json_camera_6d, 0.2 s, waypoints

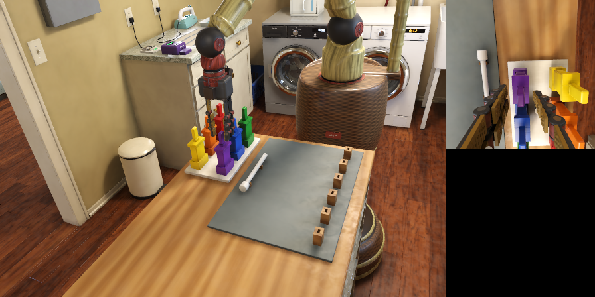R -7 -55 1123, 10 85 52, -89 -16 43, 42. Base. Camera 708, -10 -84 -53
{"arm": {"position": [-0.007, -0.055, 1.123], "rotation": [-0.443, 0.511, -0.737, -0.891, -0.158, 0.427], "gripper": 0.042}, "base": [0.000, 0.000, 0.000]}

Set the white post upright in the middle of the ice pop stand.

{"arm": {"position": [-0.010, -0.075, 1.099], "rotation": [-0.536, 0.476, -0.698, -0.840, -0.213, 0.500], "gripper": 0.042}, "base": [0.000, 0.000, 0.000]}
